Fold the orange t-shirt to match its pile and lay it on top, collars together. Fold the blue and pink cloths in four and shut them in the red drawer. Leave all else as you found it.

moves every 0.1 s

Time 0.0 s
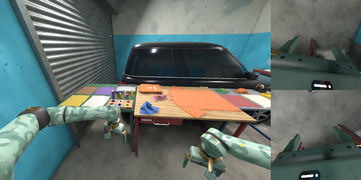C527 R573635305500600500406500534110e619556253 L469635343500600500406500535110e404564316 E520527

hold
E490502
E465505
E432510
E405514
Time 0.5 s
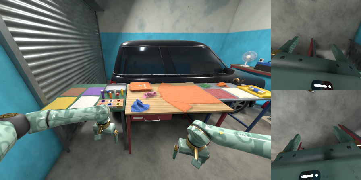C528 R560635316500600500402500519110e613556272 L451634337500600500402500519110e391563299 E511528

E395516
E407514
E437509
hold
hold
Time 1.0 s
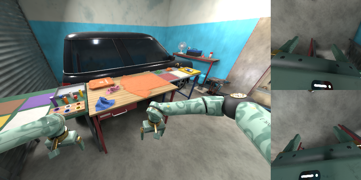C531 R523634333500600500402500481110e589555312 L414633312500600500402500481110e372562254 E489531

hold
hold
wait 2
E501502
E505517
E514546
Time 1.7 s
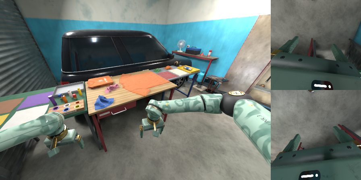C533 R523633333500600500402500481110e589554312 L414632312500600500402500481110e372562255 E489533

E524580
E533606
E536615
E532604
E523575
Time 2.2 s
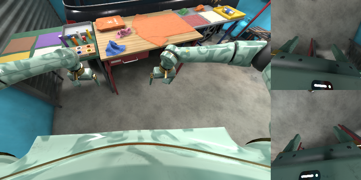C563 R540624333500600500400500498110e602545302 L429623331500600500400500498110e378552281 E498563

hold
hold
hold
hold
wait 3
E500489
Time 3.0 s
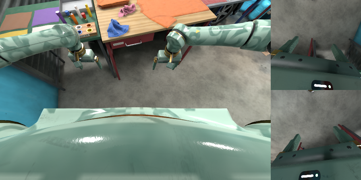C569 R543622333500600500400500501110e604543300 L433622335500600500400500501110e380551287 E500569

E500464
E500433
E500410
E500406
E500424
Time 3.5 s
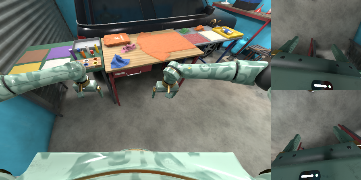C550 R543627329500600500400500500110e603548296 L432627330500600500400500501110e380556282 E500550

hold
hold
hold
hold
hold
hold
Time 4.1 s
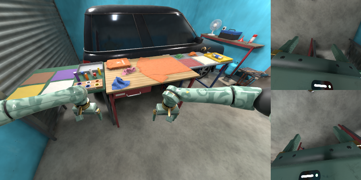C541 R543630327500600500400500500110e603551294 L432630328500600500400500500110e380559280 E500541

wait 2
B501499500
B502497501
R500500500 B504495501
B505493501
B507492502
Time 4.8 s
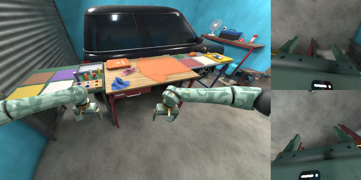C541 R543630327500600500400500500110e603551294 L432630328500600500400500500110e380559280 E500541

L500499499 B508490503
B509489503
B511487503
B512485503
B513484503
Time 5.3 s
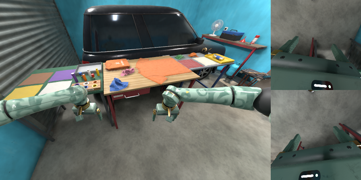C541 R543630327500600500400500500110e603551294 L432630328500600500400500500110e380559280 E500541

B514482504
B516481505
B517479505
B518478505
B519477505
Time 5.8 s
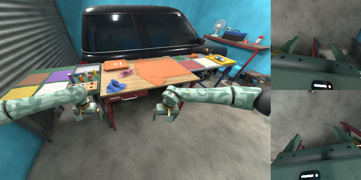C541 R543630327500600500400500500110e603551294 L432630328500600500400500500110e380559279 E500541

B520475505
B521474506
B522473507
B523472507
B524470506
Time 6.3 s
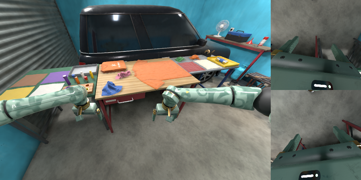C541 R543630327500600500400500500110e603551294 L432630328500600500400500500110e380559280 E500541

B525469506
B526469507
B527468508
B527467508
B527466508
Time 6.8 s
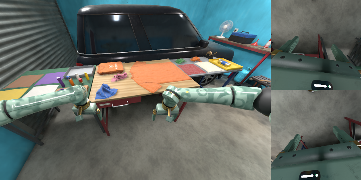C541 R543630327500600500400500500110e605551296 L432630328500600500400500500110e381559281 E500541

B528465508
B529464508
B529464508
B530464508
B530464508
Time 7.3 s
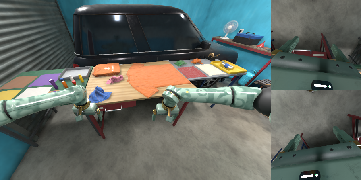C541 R542630327500600500400500500110e603551294 L432630328500600500400500500110e380559280 E500541

B530463508
B530463509
B531463509
B531462509
L500500500 B531462508
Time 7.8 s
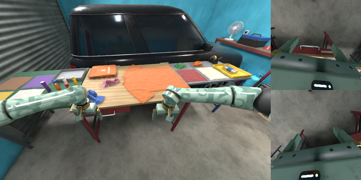C541 R542630327500600500400500500110e605551296 L432629328500600500400500500110e381559281 E500541

B530463508
B530463508
B530463509
B530463509
B530464508
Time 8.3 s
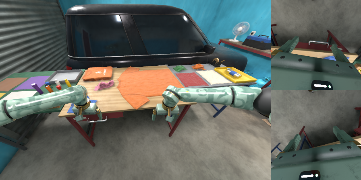C541 R542630327500600500400500500110e603551294 L432630328500600500400500500110e380559280 E500541

B530464508
B529465508
B528465508
B527466508
B527467508
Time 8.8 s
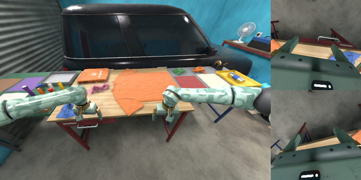C541 R542630327500600500400500500110e603551294 L432630328500600500400500500110e380559280 E500541

B527468507
B526468507
B525469507
B524470507
R500499499 B523471506
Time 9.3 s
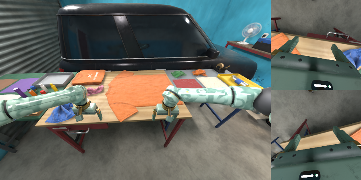C541 R542630327500600500400500500110e603551294 L432630328500600500400500500110e380559280 E500541

B522473506
B522474506
B521475506
B519476505
B518478505
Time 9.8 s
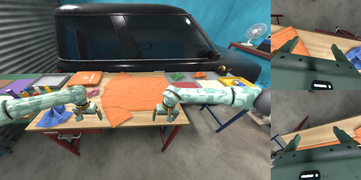C541 R543630327500600500400500500110e603551294 L432630328500600500400500500110e380559279 E500541

B517479505
B516480505
B514482504
B513484504
B512485503
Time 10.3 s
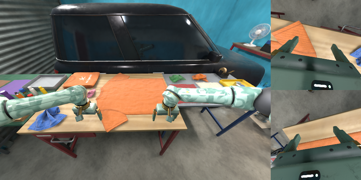C541 R542630327500600500400500500110e603551294 L432630328500600500400500500110e379559279 E500541

B511486503
B510488503
B508490502
B507492502
B506493501
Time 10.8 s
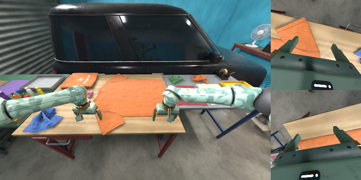C541 R543630327500600500400500500110e603551294 L432630328500600500400500500110e380559280 E500541

B504495501
B502497501
hold
hold
hold
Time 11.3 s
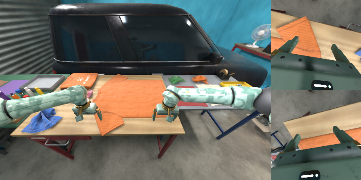C541 R543630327500600500400500500110e603551294 L432630328500600500400500500110e380559280 E500541

hold
hold
hold
L500499499
R500499500e502502501 Le498503501
Re503504502 L500499500e497505501
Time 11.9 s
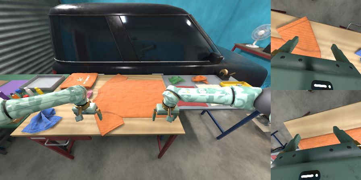C541 R543629327500600500400500500110e603551294 L432629328500600500400500500110e379558280 E500541

R500499499e504506502 L500499500e497507501
Re504506502 Le497507501
R500498499e504508502 Le496509502
Re504509503 Le496510502
Re504509503 L500499500e496510503
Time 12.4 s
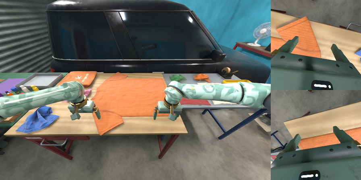C541 R543621324500600500400500500110e605547293 L432621325500600500400500500110e378555278 E500541

Re504509503 Le496511503
Re504510504 Le496511503
Re504510504 Le496511503
Re504511504 Le496511503
Re504511504 Le496512503
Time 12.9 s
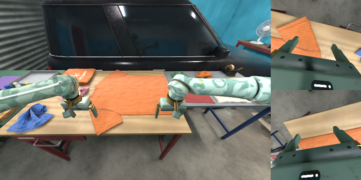C541 R543610320500600500400500500110e608541290 L432609321500600500400500500110e375550275 E500541

Re503511504 Le497512504
Re503510504 Le497511504
R500500500e503511504 Le497511504
Re503511504 L500500499e497512504
Re503511505 Le497512504
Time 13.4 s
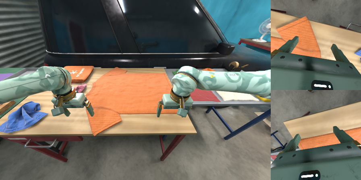C541 R543599315500600500400500500110e610536287 L432599316500600500400500500110e374545272 E500541

R499500499e502510504 Le498511504
Re501509504 L500501500e499508504
Re501505503 Le499505503
R500501499
hold
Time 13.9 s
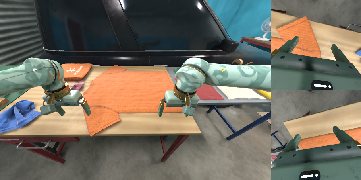C541 R542592311500600500400500500110e610532285 L432591312500600500400500500110e373541269 E500541

hold
hold
hold
hold
hold
E500504
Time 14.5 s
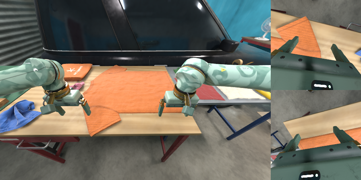C541 R542592311500600500400500500110e610532285 L432592312500600500400500500110e373541270 E500541

E500516
E500529
E500532
hold
hold
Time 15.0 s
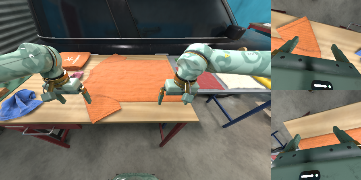C548 R542590312500600500400500500110e610530286 L432589314500600500400500501110e373539271 E500548

hold
hold
hold
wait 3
R499500499499501501500
R498500497498503502500
